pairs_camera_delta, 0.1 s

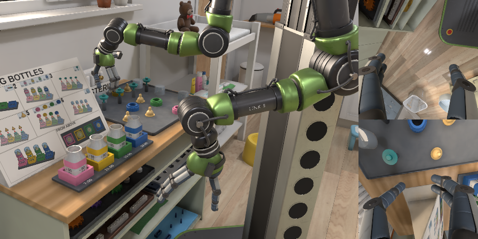R -287 -126 1344, -5 91 41, 81 27 -52, 53, tips 0 -36 145, 12 34 146, -12 34 146. L 24 204 873, -34 87 34, 92 25 29, 126, tips 0 75 145, 12 -74 147, -12 -74 147. Base. Camera 592, 5 -91 -41

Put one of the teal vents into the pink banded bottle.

R: position x=-19 y=-23 z=+55 rotation rx=+0.2 ry=+1.3 rz=+0.7 grip=+1 thumb thumb_x=+0 thumb_y=+1 thumb_z=+0 index index_x=+0 index_y=+0 index_z=+0 middle middle_x=+0 middle_y=+0 middle_z=+0 | L: position x=+0 y=+0 z=+0 | base forward=+0 left=+0 turn_left=+0.0
